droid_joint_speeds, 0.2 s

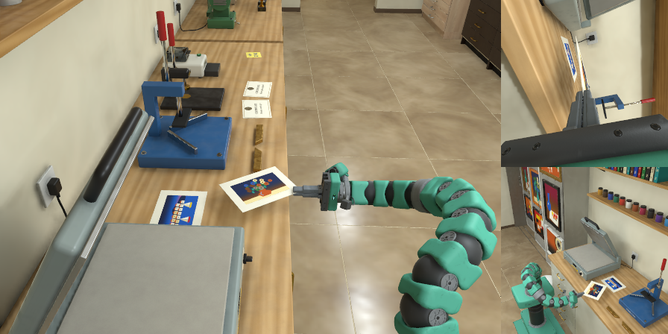R joints -17 10 28 24 45 24 -36, 542 263 65, 0 100 0, 0 0 100, 0. Torso joints 107. Camera -496 352 863, 82 4 -57, 5 -100 0

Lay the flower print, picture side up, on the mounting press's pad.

[-0.01, -0.08, -0.08, -0.03, 0.09, 0.02, 0.31, 1.00, 0.000]
